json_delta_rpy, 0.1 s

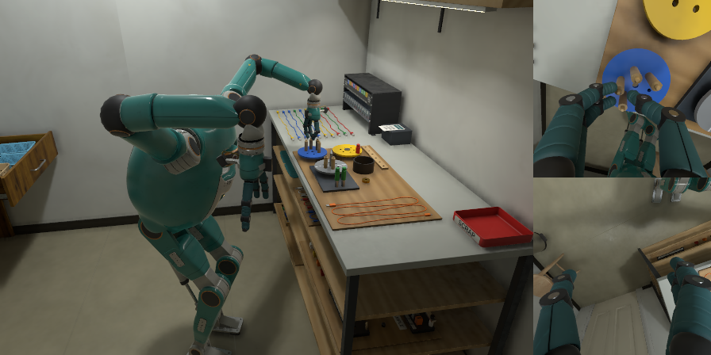R 367 -485 296, 0 0 -100, 0 100 0, 126, tips 0 -75 146, 12 74 147, -12 74 147. L 381 518 104, -3 3 -100, 63 -78 -4, 14, tips 0 15 145, 12 -15 146, -12 -16 147. Base. Camera 592 -1274 785, -21 87 -45, 97 22 -2

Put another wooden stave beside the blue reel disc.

{"left": {"position": {"x": 5.5, "y": -13.1, "z": 13.7}, "rotation": {"roll": -0.1, "pitch": -0.3, "yaw": 0.0}, "grip": 0.13, "thumb": {"thumb_x": 0.0, "thumb_y": 1.2, "thumb_z": 0.0}}}
